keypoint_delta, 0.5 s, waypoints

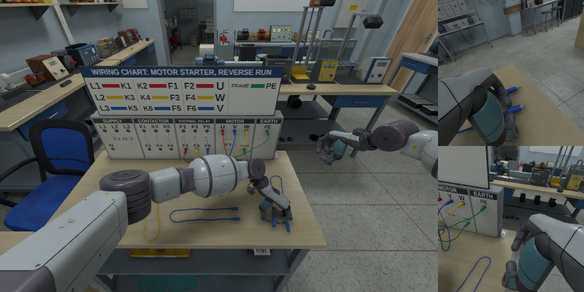R 411 503 571, -42 91 3, 8 0 100, 12, tips 24 35 133, 26 81 135, 8 54 93. L 228 722 413, -5 95 -30, -99 0 16, 6, tips 24 -39 133, 27 -76 135, 9 -54 93. Base. Head 0 38. Camera 1520, 0 62 79, 100 0 0

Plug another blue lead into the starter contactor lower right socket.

R500500500500500496500500505i500500500m500500500 L500502500507499499495499500t500500501i501506500m500500500 B500500500
